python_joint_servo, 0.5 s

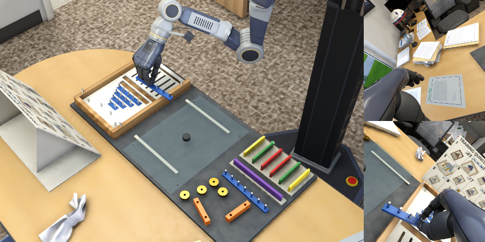R joints 88 13 -30 107 38 -88 -42, 356 -462 104, 9 0 -100, 99 -9 9, 0, tips 15 39 124, 16 55 126, 6 45 65, -10 41 58, -21 41 52. L joints 74 82 -32 115 83 -115 29, 371 334 413, 0 0 -100, -100 0 0, 96, tips 15 12 123, 21 -106 124, 4 -106 125, -13 -107 122, -28 -104 102. Torso joints 554. Base. Camera 1179 297 1189, -52 -40 -76, -58 82 -4
right.servo_j([1.529, 0.222, -0.524, 1.865, 0.669, -1.538, -0.737])
right.gripper.move(0.000)
right.move_thumb(0.015, 0.039, 0.124)
right.move_index(0.016, 0.055, 0.126)
right.move_middle(0.006, 0.045, 0.065)
right.move_ring(-0.010, 0.041, 0.058)
right.move_little(-0.021, 0.041, 0.052)
left.servo_j([1.286, 1.429, -0.563, 2.007, 1.451, -2.013, 0.502])
left.gripper.move(0.096)
left.move_thumb(0.015, 0.012, 0.123)
left.move_index(0.021, -0.106, 0.124)
left.move_middle(0.004, -0.106, 0.125)
left.move_ring(-0.013, -0.107, 0.122)
left.move_little(-0.028, -0.104, 0.102)
torso.move(0.554)
base.move(0.000, 0.000, 0.000)

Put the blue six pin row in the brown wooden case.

right.servo_j([1.524, 0.162, -0.519, 1.884, 0.578, -1.464, -0.678])
right.move_thumb(0.016, 0.047, 0.122)
right.move_index(0.017, 0.048, 0.123)
right.move_ring(-0.010, 0.041, 0.057)
right.move_little(-0.020, 0.040, 0.053)
